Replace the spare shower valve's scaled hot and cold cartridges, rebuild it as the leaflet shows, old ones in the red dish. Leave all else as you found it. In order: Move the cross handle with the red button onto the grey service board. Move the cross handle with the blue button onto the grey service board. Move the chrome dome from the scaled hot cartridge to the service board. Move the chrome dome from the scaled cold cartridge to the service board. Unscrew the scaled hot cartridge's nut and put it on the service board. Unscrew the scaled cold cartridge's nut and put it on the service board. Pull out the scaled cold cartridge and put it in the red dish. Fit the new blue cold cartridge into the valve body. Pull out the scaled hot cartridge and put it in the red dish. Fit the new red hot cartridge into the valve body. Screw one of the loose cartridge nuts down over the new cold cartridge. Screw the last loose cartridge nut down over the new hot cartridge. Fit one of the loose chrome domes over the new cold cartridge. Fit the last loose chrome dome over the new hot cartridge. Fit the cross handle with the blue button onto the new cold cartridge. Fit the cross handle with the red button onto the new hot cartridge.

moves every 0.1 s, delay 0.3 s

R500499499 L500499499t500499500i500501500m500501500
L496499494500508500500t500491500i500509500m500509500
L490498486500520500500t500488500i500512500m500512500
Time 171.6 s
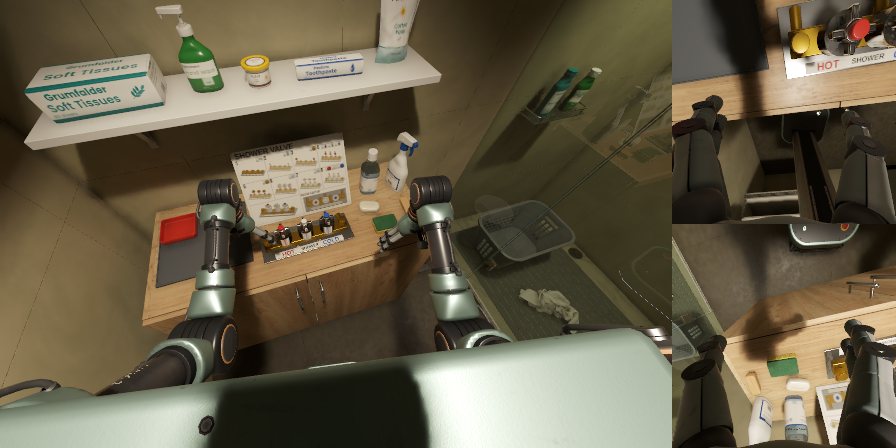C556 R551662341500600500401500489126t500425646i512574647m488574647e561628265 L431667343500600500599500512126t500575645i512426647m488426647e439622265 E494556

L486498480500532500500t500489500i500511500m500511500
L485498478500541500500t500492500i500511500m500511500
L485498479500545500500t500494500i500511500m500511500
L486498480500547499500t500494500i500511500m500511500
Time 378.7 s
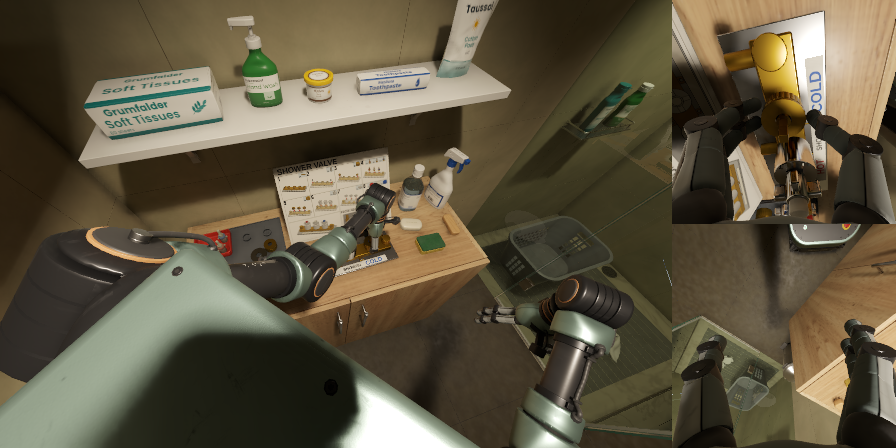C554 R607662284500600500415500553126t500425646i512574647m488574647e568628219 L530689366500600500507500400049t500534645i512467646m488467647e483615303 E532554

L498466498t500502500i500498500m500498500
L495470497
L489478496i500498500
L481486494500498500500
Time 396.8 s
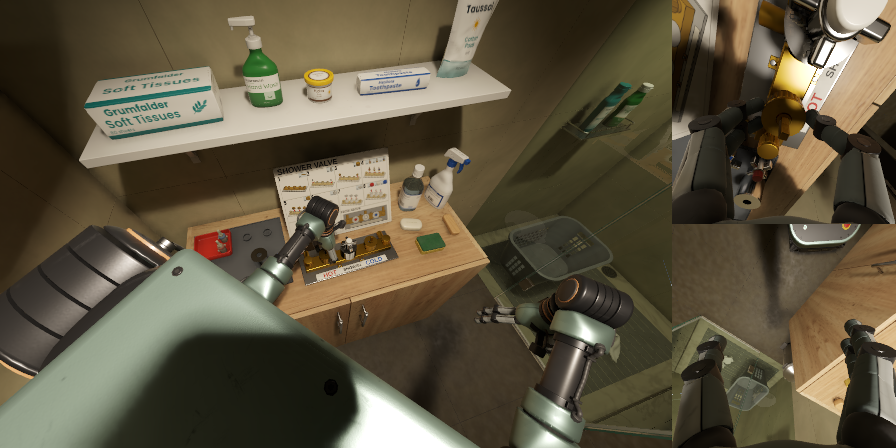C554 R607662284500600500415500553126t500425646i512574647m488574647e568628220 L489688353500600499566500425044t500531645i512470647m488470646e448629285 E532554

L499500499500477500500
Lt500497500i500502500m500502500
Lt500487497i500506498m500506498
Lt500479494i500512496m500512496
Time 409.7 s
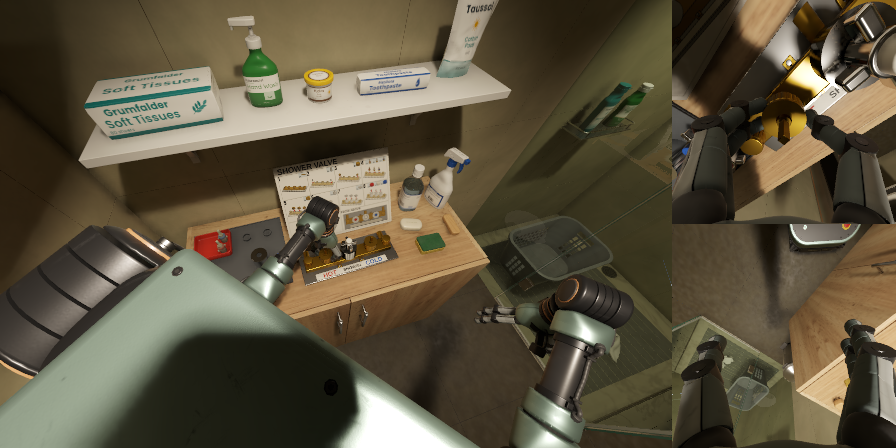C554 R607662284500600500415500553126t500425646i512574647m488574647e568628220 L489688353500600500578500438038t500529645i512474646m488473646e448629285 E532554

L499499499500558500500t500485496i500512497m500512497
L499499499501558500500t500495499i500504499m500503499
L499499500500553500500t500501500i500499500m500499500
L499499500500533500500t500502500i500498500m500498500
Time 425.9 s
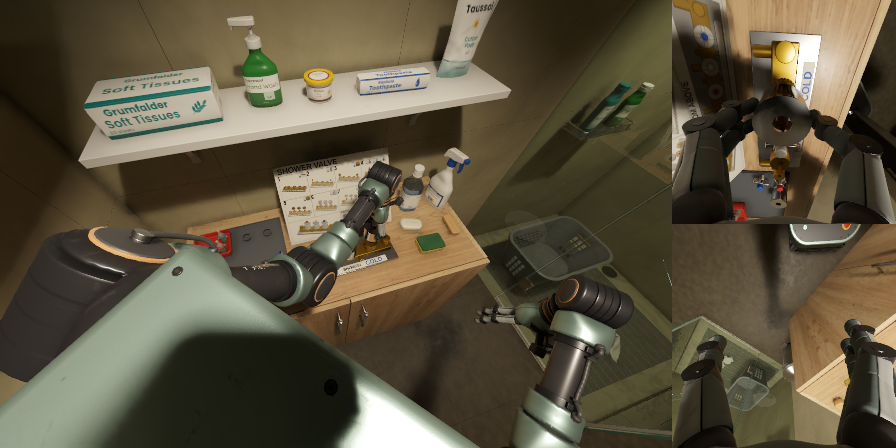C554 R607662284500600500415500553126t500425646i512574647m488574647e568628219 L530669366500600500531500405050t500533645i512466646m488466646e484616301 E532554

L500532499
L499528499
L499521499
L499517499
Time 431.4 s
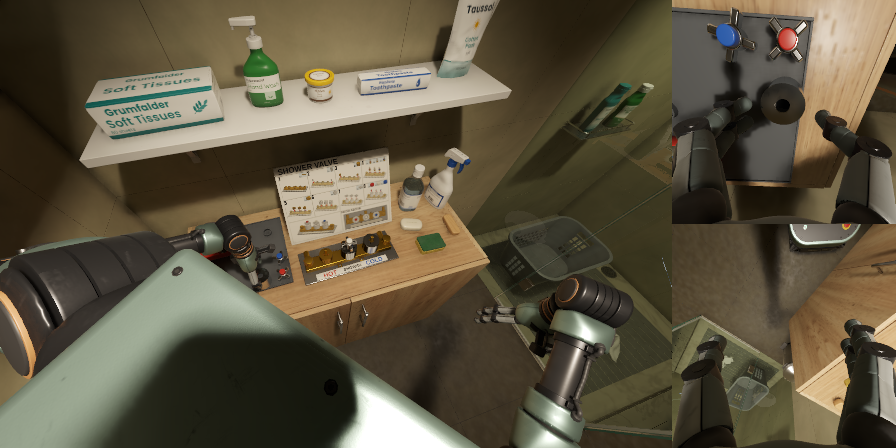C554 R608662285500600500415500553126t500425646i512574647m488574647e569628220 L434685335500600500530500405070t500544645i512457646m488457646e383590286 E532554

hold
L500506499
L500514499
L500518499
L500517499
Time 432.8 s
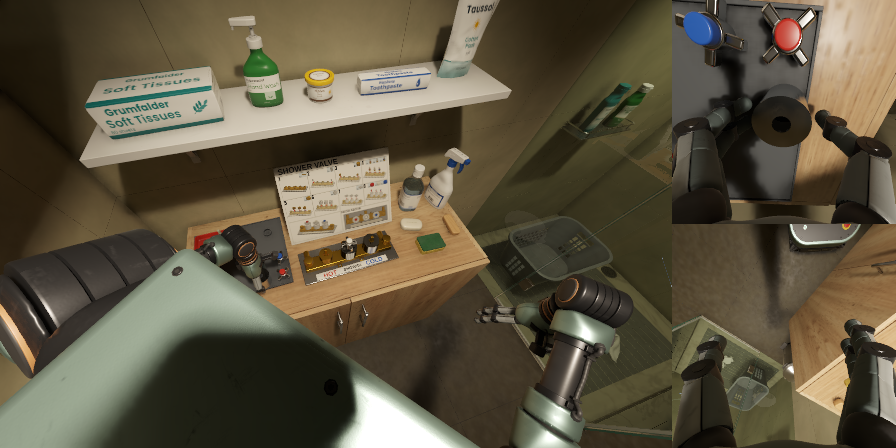C554 R608662285500600500415500553126t500425646i512574647m488574647e569628220 L435696334500600500530500405070t500544645i512457646m488457646e390603278 E532554

Lt500495500m500503500
Lt500487497i500509498m500509498
Lt500478494i500516497m500515497
hold
Lt500477493i500518496m500518496
L500499499t500478494
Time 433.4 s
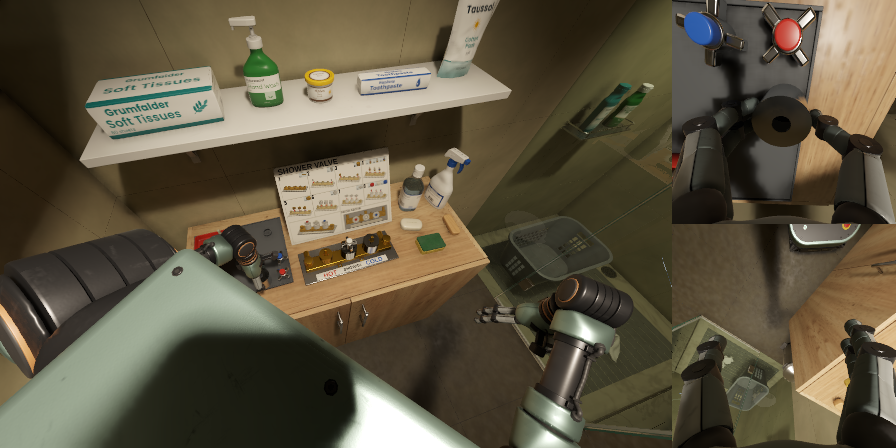C554 R608662285500600500415500553126t500425646i512574647m488574647e569628220 L435695334500600500530500405051t500534645i512466646m488466646e390602278 E532554

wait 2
L500490499
L501482499
L505479500
L512479503
L523479507
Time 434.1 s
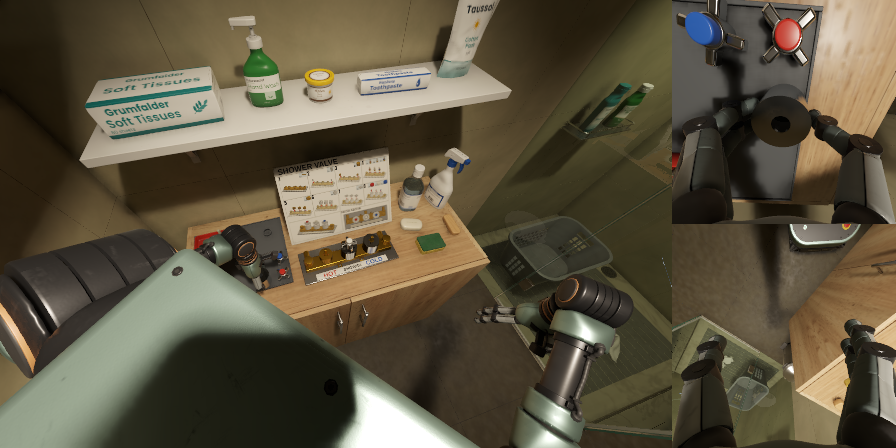C554 R608662285500600500415500553126t500425646i512574647m488574647e569628220 L435694335500600500530500405050t500533645i512466646m488466646e389601279 E532554

L534478511
L542479513
L546479515
L548478515
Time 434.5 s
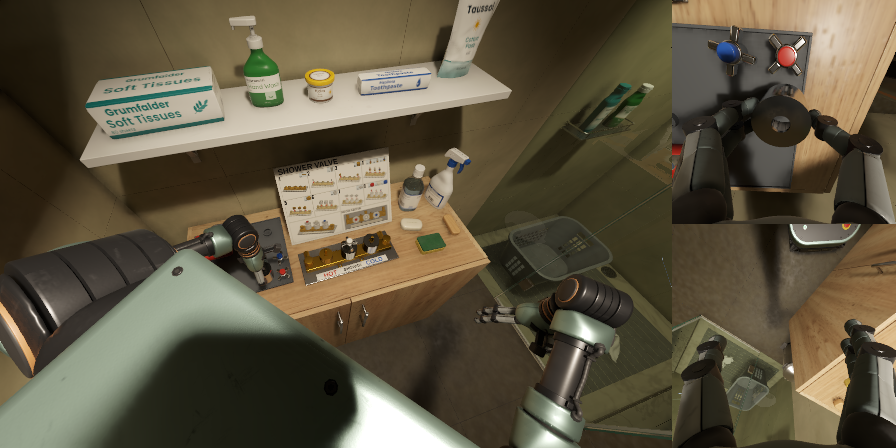C554 R608662285500600500415500553126t500425646i512574647m488574647e569628220 L440685336500600500530500405050t500533645i512466646m488466646e389599282 E532554

L548479515
L548481515
L546484514
L544488513500499500500
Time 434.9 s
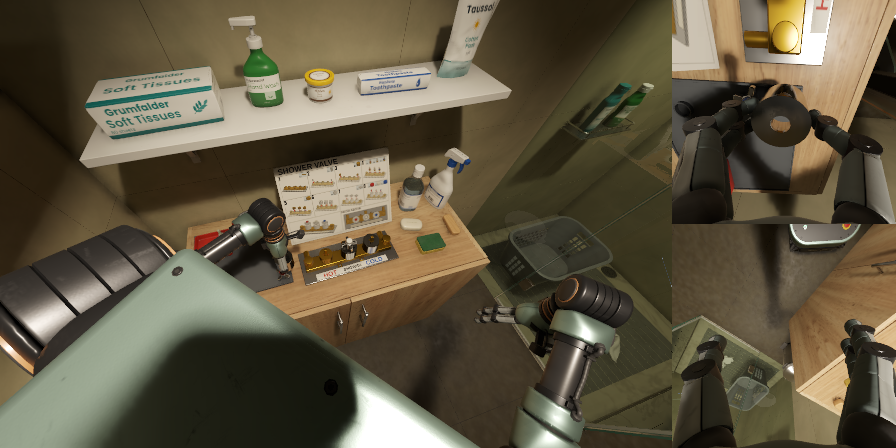C554 R608662285500600500415500553126t500425646i512574647m488574647e568628220 L459677343500600500530500405050t500533645i512466646m488466646e406616283 E532554

L542491512
L533494509
L523497506
L511499503
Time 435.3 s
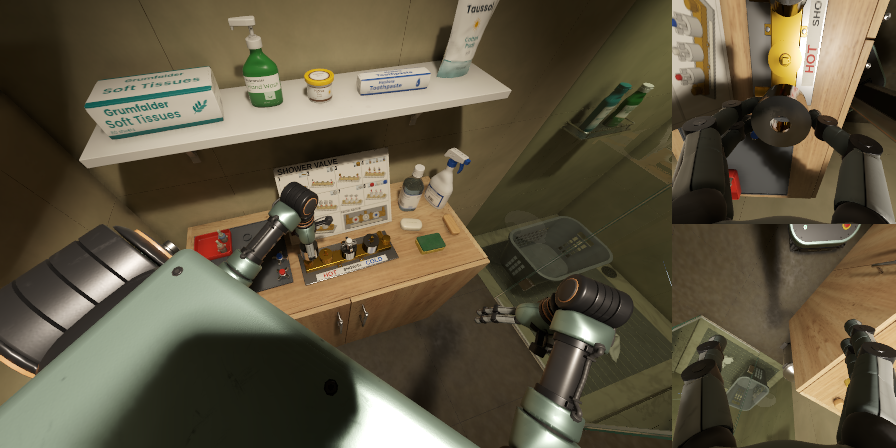C554 R608662284500600500415500553126t500425646i512574647m488574647e568628220 L481670350500600500531500405050t500533645i512466646m488466646e439628287 E532554

hold
hold
hold
hold
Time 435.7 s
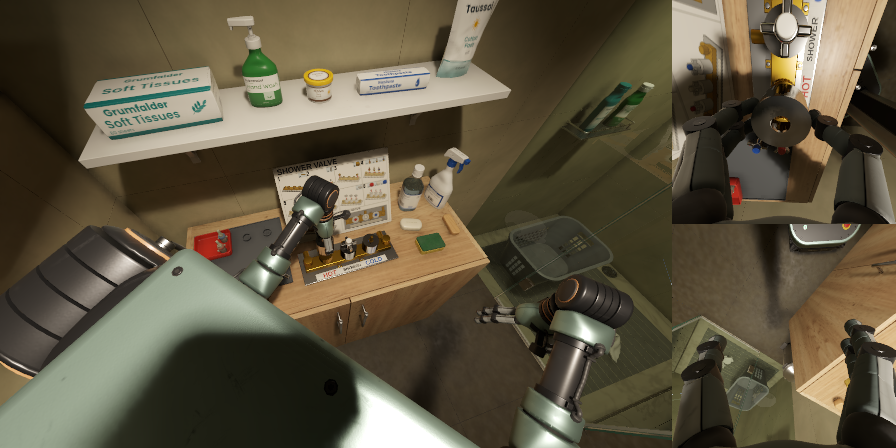C554 R607662284500600500415500553126t500425646i512574647m488574647e568628219 L490669353500600500531500405050t500533645i512466646m488466646e447628288 E532554

hold
L499509499
L499520499
L499528499
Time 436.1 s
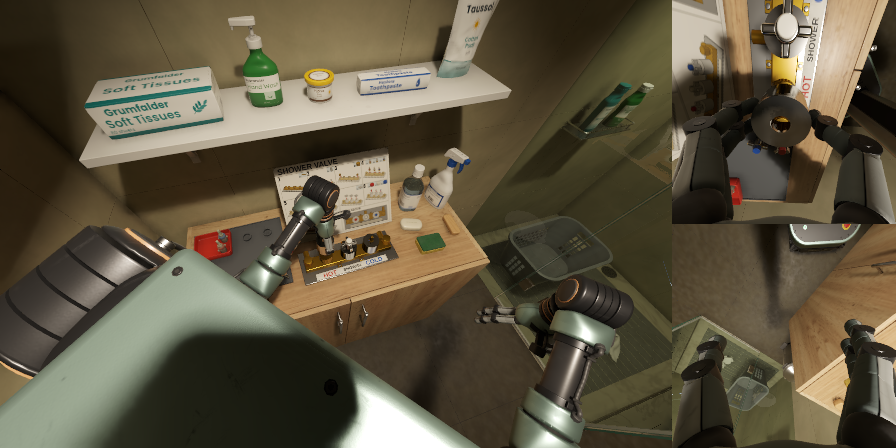C554 R608662284500600500415500553126t500425646i512574647m488574647e568628220 L490669353500600500531500405050t500533645i512466646m488466646e447628288 E532554

L499531499
L499527499
L500522499
L500517499
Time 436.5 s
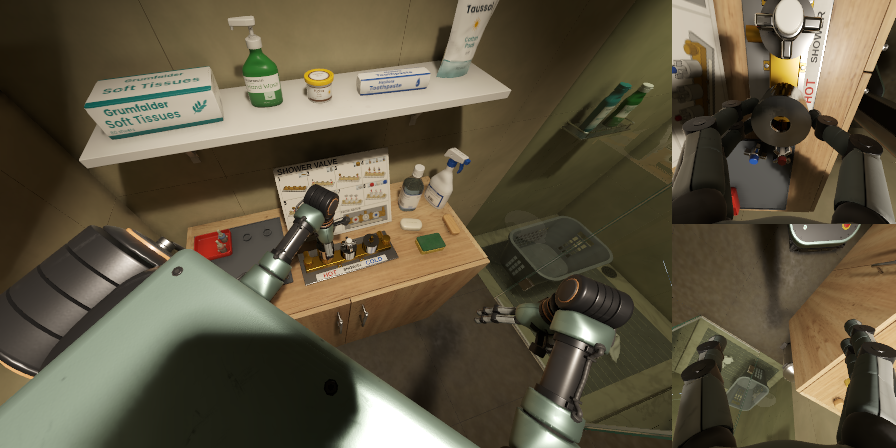C554 R608662284500600500415500553126t500425646i512574647m488574647e568628220 L489679353500600500531500405050t500533645i512466646m488466646e447629286 E532554

L500514499
L499507499
hold
L499500499
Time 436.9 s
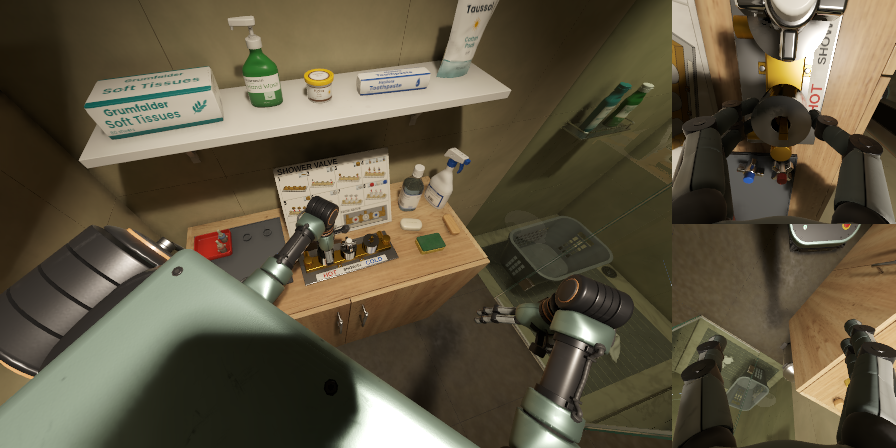C554 R608662284500600500415500553126t500425646i512574647m488574647e568628220 L489688353500600500531500405050t500533645i512466646m488466646e448629285 E532554

hold
Lt500483496i500514498m500513498
Lt500494499i500505499m500505499
Lt500501500i500499500m500499500
Lt500502500i500498500m500498500
Lt500503500i500497500m500497500
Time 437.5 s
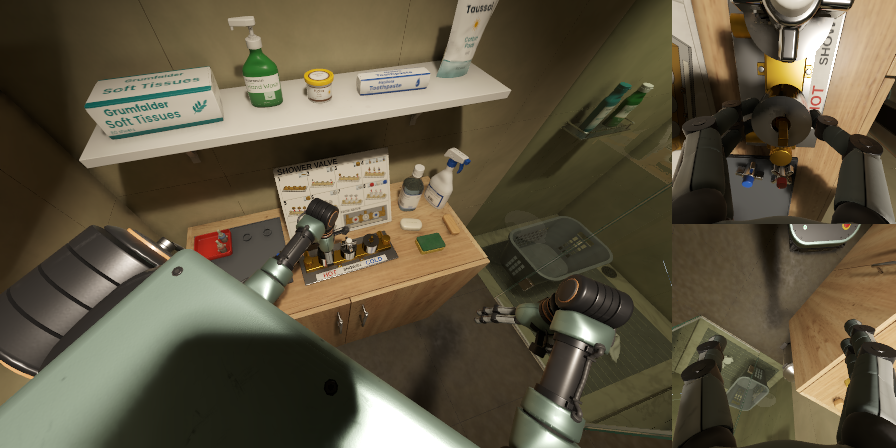C554 R608662284500600500415500553126t500425646i512574647m488574647e568628220 L489689353500600500531500405050t500534645i512466646m488466646e448629285 E532554

Lt500503500i500496500m500496500
Lt500508500i500493500m500493500
hold
hold
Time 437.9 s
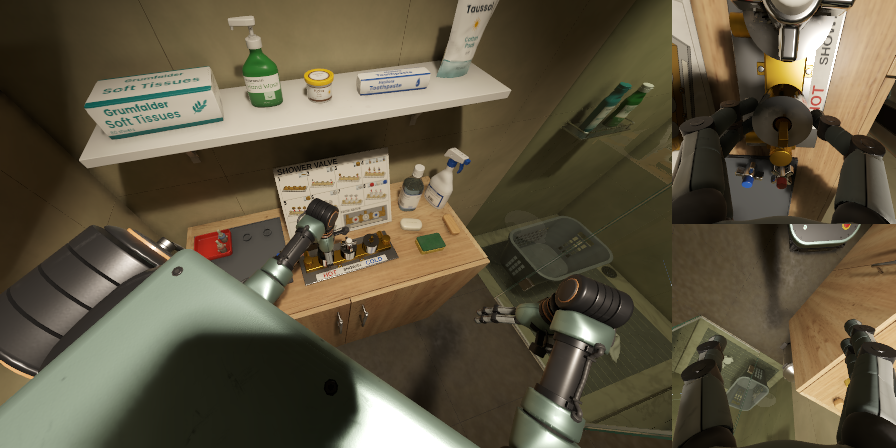C554 R608662284500600500415500553126t500425646i512574647m488574647e568628220 L489690353500600500531500405056t500537645i512464646m488464646e448629284 E532554

hold
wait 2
L500489500
L500478499
L500469499
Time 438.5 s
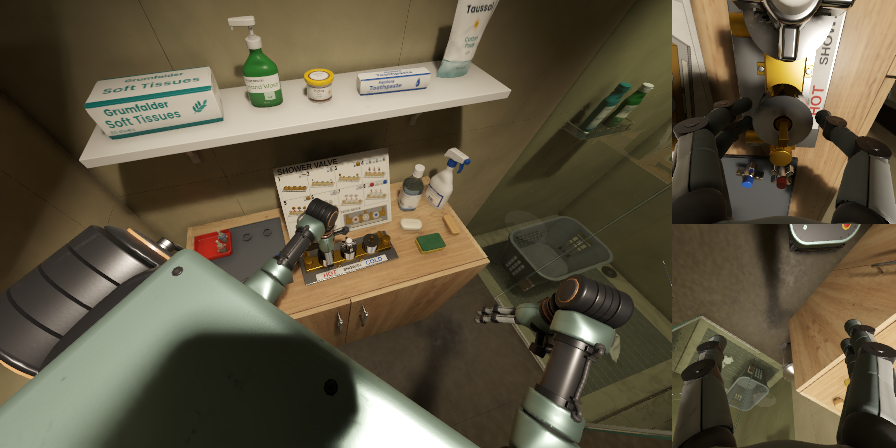C554 R608662284500600500415500553126t500425646i512574647m488574647e568628220 L489690353500600500531500405070t500544645i512457646m488458646e448629285 E532554

L498467499t500495500i500505500m500505500
L495472498500502500500
L489481496500505500500t500495500i500505500m500505500
L480491493499510500500i500502500m500502500
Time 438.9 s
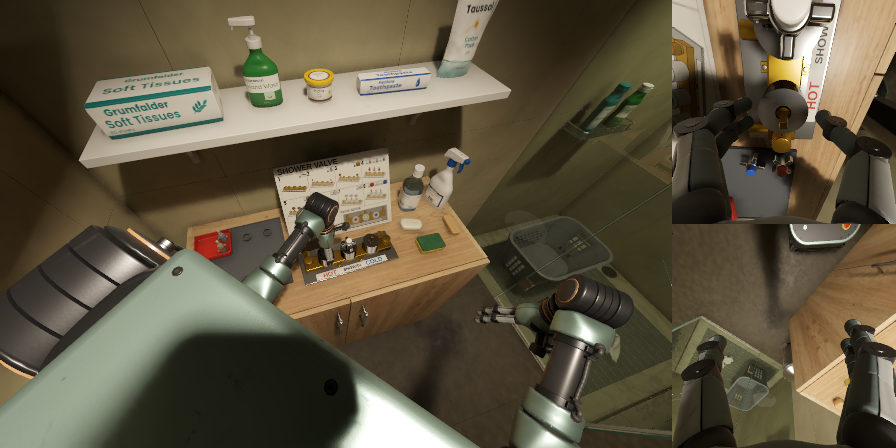C554 R607662284500600500415500553126t500425646i512574647m488574647e568628220 L489680353500600500531500405069t500544645i512458646m488458646e447629286 E532554

L472498492499516500500t500491499i500507500m500507500
L464505495500524500500t500497500i500502500m500502500
L460510499500530500500t500491499i500507500m500507500
L455514504500537500500t500503501i500499501m500498501
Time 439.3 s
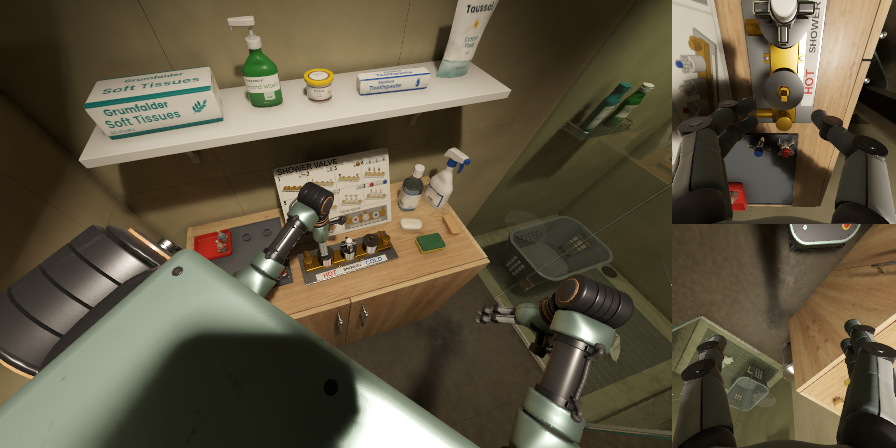C554 R607662284500600500415500553126t500425646i512574647m488574647e568628220 L483673351500600500520500402059t500539645i512462646m488463646e437628286 E532554

L454516507500541500500
L453516509500539500500i500497500m500497500
L458515509500533500500t500502500
L467512506500523500500
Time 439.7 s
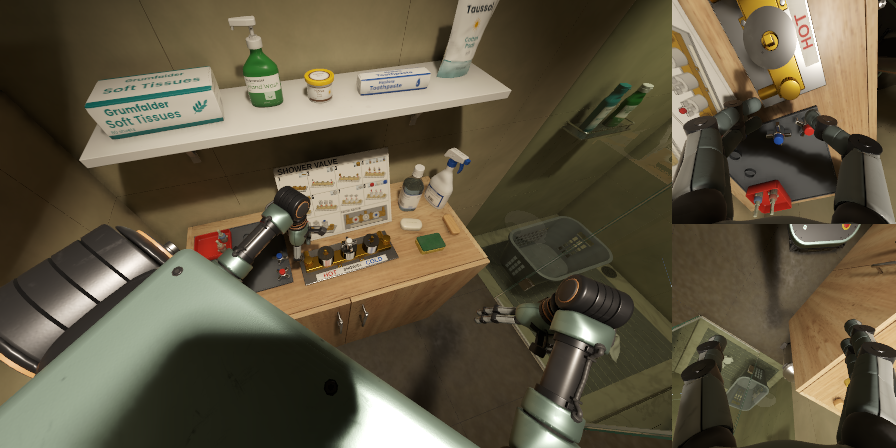C554 R608662284500600500415500553126t500425646i512574647m488574647e568628220 L469677352500600500480500402048t500532645i512467646m488467646e422623287 E532554

L476508504501514500500
L488503502501506500500
hold
hold
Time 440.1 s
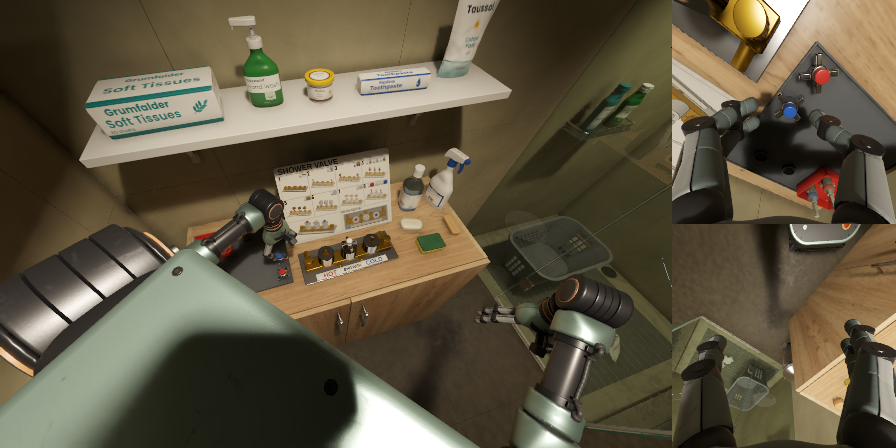C554 R608662284500600500415500553126t500425646i512574647m488574647e569628220 L451684355500600499436500423056t500537646i512464647m488464646e408615289 E532554

L500499499500500500500
hold
L500504498500501500500
L502513498500502500500
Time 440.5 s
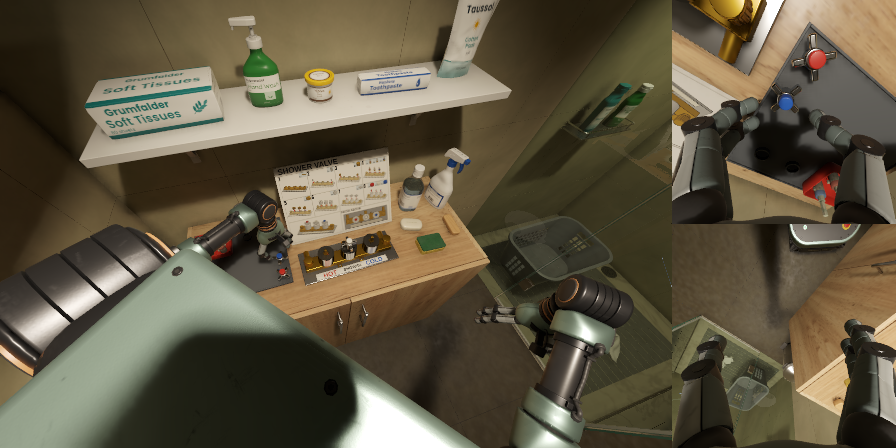C554 R608662285500600500415500553126t500425646i512574647m488574647e568628220 L448685356500600500432500426056t500537646i512464647m488464646e405613290 E532554

L502520499
L501523499
L500521499
L500516499
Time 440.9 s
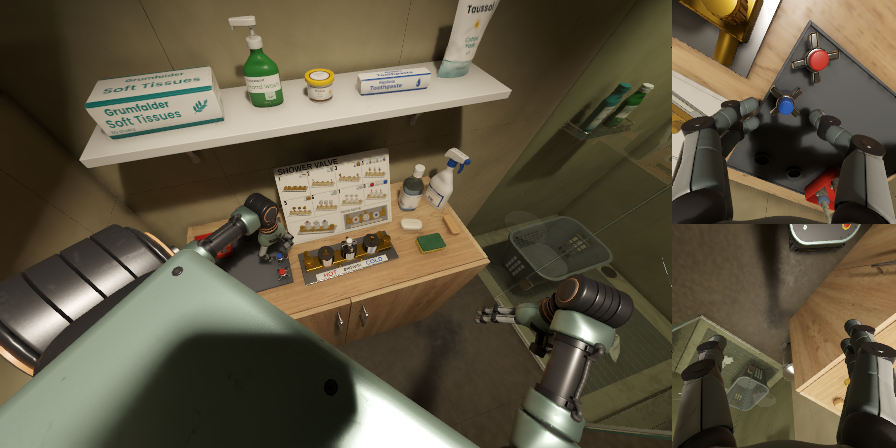C554 R608662285500600500415500553126t500425646i512574647m488574647e569628220 L448691356500600499431500428056t500537646i512464647m488464646e409616289 E532554

L500510499
hold
L500500498
Lt500496500i500504500m500504500
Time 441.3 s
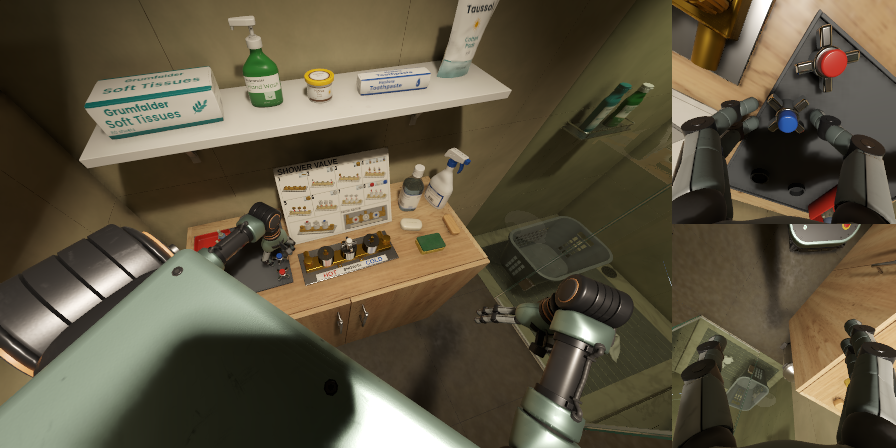C554 R608662284500600500415500553126t500425646i512574647m488574647e568628220 L448698356500600499431500428056t500537646i512464647m488464646e413619288 E532554

Lt500488500i500512500m500512500
Lt500488500i500512500m500512500
Lt500488500i500512500m500512500
Lt500497500i500501500m500501500
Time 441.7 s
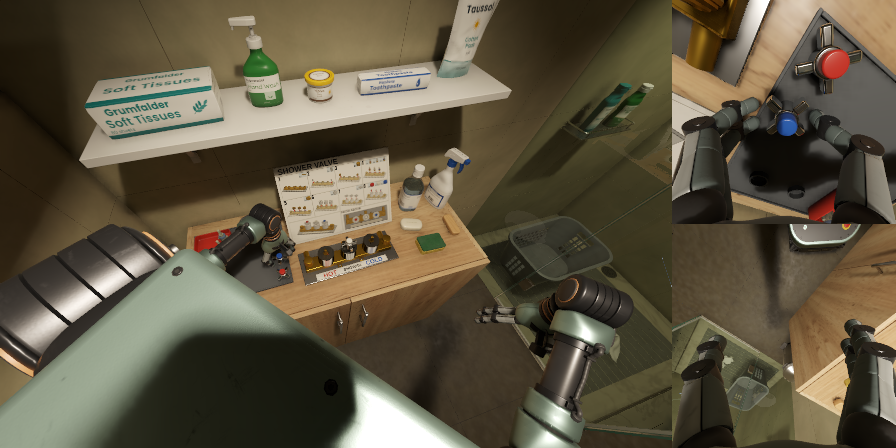C554 R608662284500600500415500553126t500425646i512574647m488574647e568628220 L448698356500600500431500428052t500535646i512466647m488466646e413619288 E532554

Lt500496498i500502499m500502499
L500499499t500490496i500507497m500506497
Lt500485494i500512496m500511496
Lt500487495
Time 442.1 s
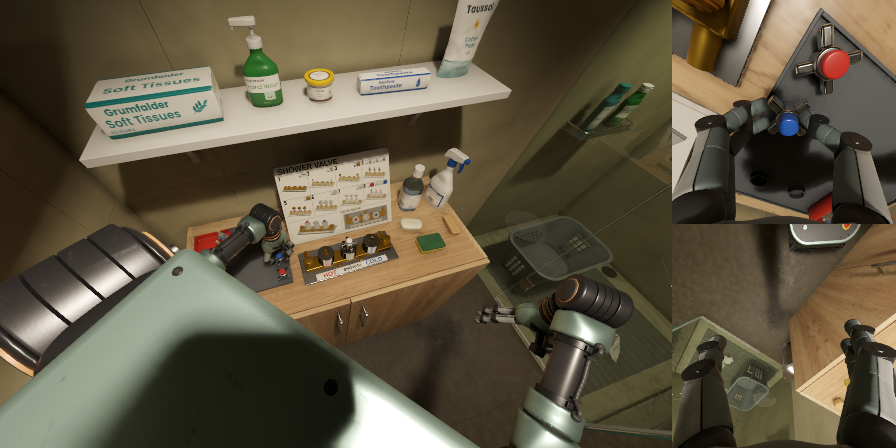C554 R608662284500600500415500553126t500425646i512574647m488574647e568628220 L448698356500600500431500428033t500525646i512475647m488476647e413619288 E532554

Lt500486495i500512497m500512497
Lt500486496
Lt500491498i500508499m500508499
hold
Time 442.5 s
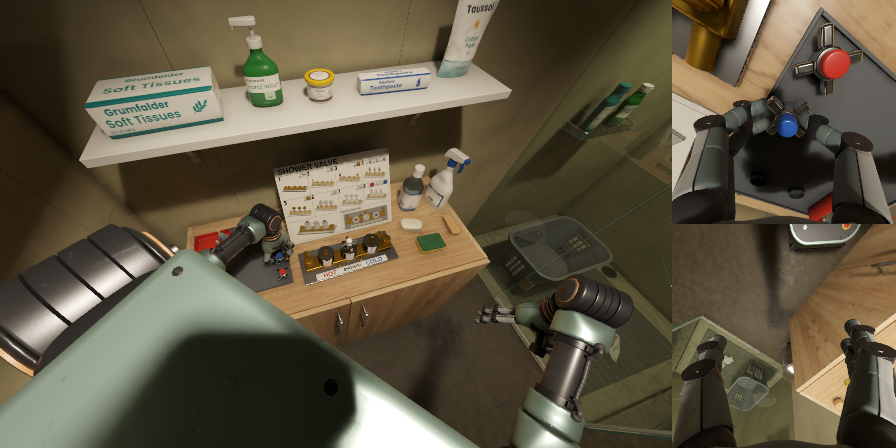C554 R608662284500600500415500553126t500425646i512574647m488574647e568628220 L448699356500600500431500428029t500523644i512477646m488477646e413619287 E532554

L500497499i500508498m500507498
L500490499
L500483499
L504478498
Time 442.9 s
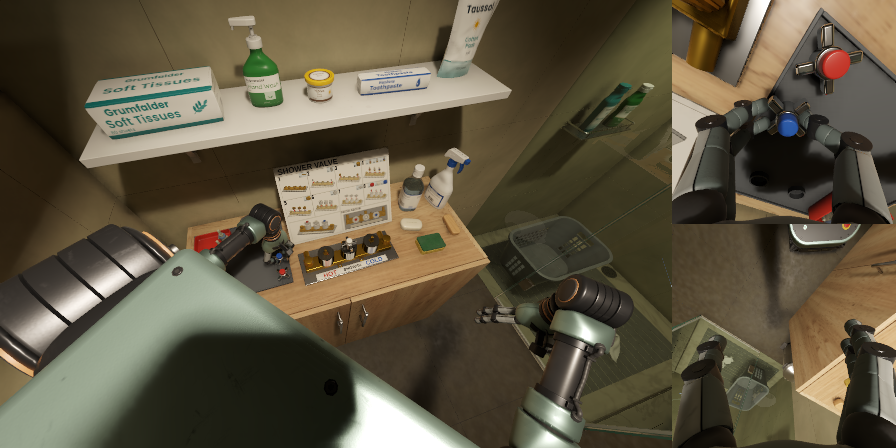C554 R608662284500600500415500553126t500425646i512574647m488574647e568628220 L448698356500600500431500428029t500523645i512477647m488477646e413619288 E532554

L510475496t500489497m500508498
L521471494500499500500t500487496i500509497m500509498
L530470492500498500500t500486495i500511497m500510497
L536469491500496500500t500485495m500511497
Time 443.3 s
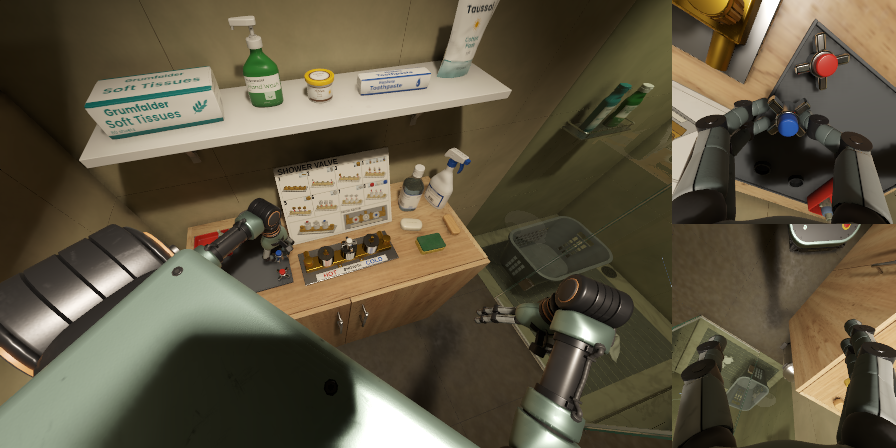C554 R608662284500600500415500553126t500425646i512574647m488574647e568628220 L450691356500600500431500428029t500524645i512477646m488477646e410617288 E532554

L536470491500495500500
L532475493500496500500
L530479495500496500500
L529483497500496500500
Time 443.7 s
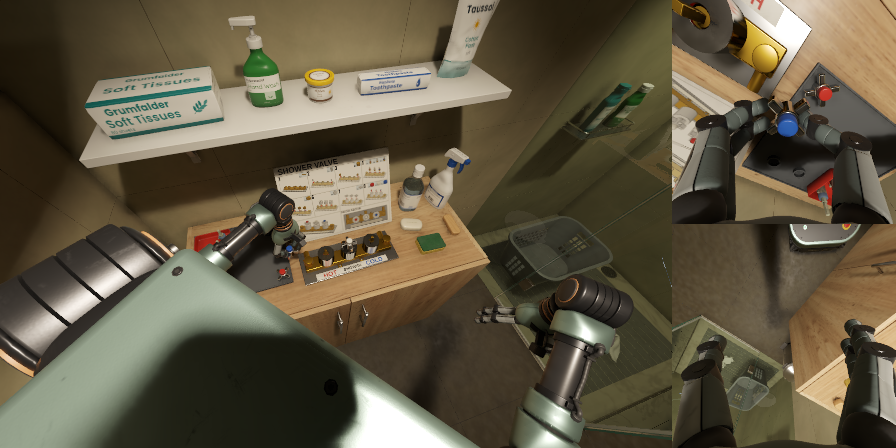C554 R608662284500600500415500553126t500425646i512574647m488574647e568628220 L462679353500600500434500425028t500523645i512477646m488477646e414619288 E532554

L531484499500496500500
L531487501499496500500
L533490503499496500500
L534493506500495500500
